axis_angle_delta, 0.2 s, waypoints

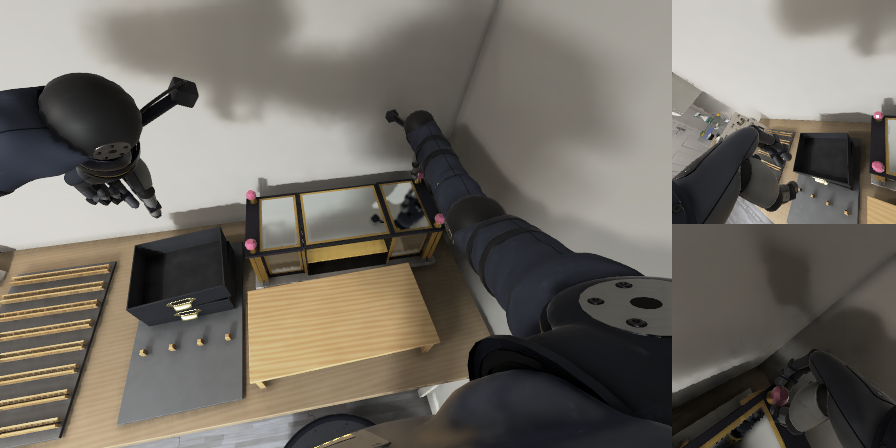R 626 -551 204, -2 10 -100, 23 -97 -10, 23, tips 14 27 124, 24 66 126, 6 65 125, -10 42 56, -22 42 51. L 530 100 475, 0 0 -100, -87 -50 0, 29, tips 15 -25 124, 24 -68 125, 7 -69 125, -10 -40 66, -21 -39 60. Base. Head -25 52. Camera 118 -33 827, 56 -26 -79, -43 -90 0

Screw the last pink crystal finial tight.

right position: 0.0 0.0 0.0; rotation: 0.00 0.00 1.00 11.9; gripper: 2.9; thumb: 0.0 -0.3 0.0; index: 0.0 0.3 0.0; middle: 0.0 0.4 0.0; ring: 0.0 0.0 0.0; little: 0.0 0.0 0.0
left position: 0.0 0.0 0.0; gripper: 2.9; thumb: 0.0 0.0 0.0; index: 0.0 0.0 0.0; middle: 0.0 0.0 0.0; ring: 0.0 0.0 0.0; little: 0.0 0.0 0.0
base: 0.0 0.0 0.0
